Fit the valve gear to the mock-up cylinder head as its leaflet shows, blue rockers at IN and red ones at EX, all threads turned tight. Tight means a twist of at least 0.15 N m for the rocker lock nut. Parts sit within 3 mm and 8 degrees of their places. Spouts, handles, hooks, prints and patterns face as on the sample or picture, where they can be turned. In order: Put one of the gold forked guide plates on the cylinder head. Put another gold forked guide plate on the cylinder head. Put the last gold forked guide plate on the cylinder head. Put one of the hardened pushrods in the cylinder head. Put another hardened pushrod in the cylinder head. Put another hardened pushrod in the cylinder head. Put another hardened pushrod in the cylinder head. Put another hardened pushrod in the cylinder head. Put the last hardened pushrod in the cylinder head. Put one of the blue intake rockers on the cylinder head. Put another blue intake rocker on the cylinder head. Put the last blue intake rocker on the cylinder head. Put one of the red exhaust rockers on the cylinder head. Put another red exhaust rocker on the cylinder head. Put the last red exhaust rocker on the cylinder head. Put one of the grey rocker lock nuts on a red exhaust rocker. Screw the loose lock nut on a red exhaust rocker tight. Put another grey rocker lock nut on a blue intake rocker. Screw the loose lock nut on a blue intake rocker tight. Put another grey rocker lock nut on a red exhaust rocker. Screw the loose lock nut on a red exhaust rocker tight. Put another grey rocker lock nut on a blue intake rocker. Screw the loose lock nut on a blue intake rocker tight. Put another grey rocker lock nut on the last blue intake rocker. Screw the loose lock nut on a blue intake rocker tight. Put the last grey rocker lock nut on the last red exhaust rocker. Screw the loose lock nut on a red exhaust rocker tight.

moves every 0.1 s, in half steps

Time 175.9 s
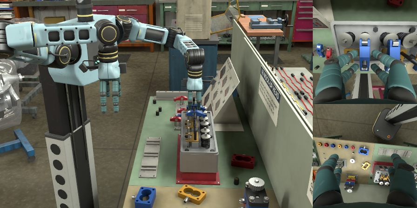C524 R461610508500600500496500600112t519434631i519566631m481566631r481434631e388555486 L537656603500600500493500400028t519522631i519478631m481478631r481522631e518599677

L499424502
L498438501
L499462502
L499480502
hold
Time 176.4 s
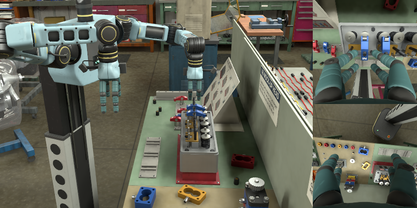C524 R461610508500600500496500600112t519434631i519566631m481566631r481434631e388555486 L537645603500600500493500400028t519522631i519478631m481478631r481522631e519595677

hold
hold
L488500521500488500500t500506500i500494500m500494500r500506500
L477500543500474500500t500518500i500482500m500482500r500518500
L460502586500448500500t500528500i500471500m500471500r500529500
